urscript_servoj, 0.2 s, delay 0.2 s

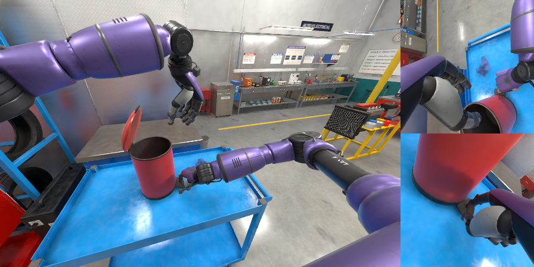R joints 77 34 -105 110 -149 63 -96, 716 -124 971, 1 1 -100, 98 20 2, 0, tips 57 136 165, 50 190 213, 9 70 112, -17 65 103, -38 66 96. L joints 111 1 -83 74 87 -89 11, 738 -99 1484, 8 43 -90, -55 77 32, 80, tips 26 -29 218, 37 -135 220, 7 -135 219, -22 -136 212, -48 -140 191. Torso joints 691. Camera 124 -25 1754, 84 -24 -49, -27 -96 0
servoj([1.3495, 0.5974, -1.8411, 1.9170, -2.6011, 1.1006, -1.6712]) # right
rq_move(255) # right
set_thumb([0.057, 0.136, 0.165]) # right
set_index([0.050, 0.190, 0.213]) # right
set_middle([0.009, 0.070, 0.112]) # right
set_ring([-0.017, 0.065, 0.103]) # right
set_little([-0.038, 0.066, 0.096]) # right
servoj([1.9336, 0.0217, -1.4494, 1.2933, 1.5152, -1.5542, 0.1876]) # left
rq_move(133) # left
set_thumb([0.026, -0.029, 0.218]) # left
set_index([0.037, -0.135, 0.220]) # left
set_middle([0.007, -0.135, 0.219]) # left
set_ring([-0.022, -0.136, 0.212]) # left
set_little([-0.048, -0.140, 0.191]) # left
set_torso([0.691])

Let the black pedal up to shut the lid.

servoj([1.3668, 0.5939, -1.8372, 1.9192, -2.5637, 1.1117, -1.6890]) # right
set_index([0.050, 0.189, 0.214]) # right
set_little([-0.038, 0.066, 0.095]) # right
servoj([1.9453, -0.0019, -1.4366, 1.2832, 1.5231, -1.5694, 0.2008]) # left
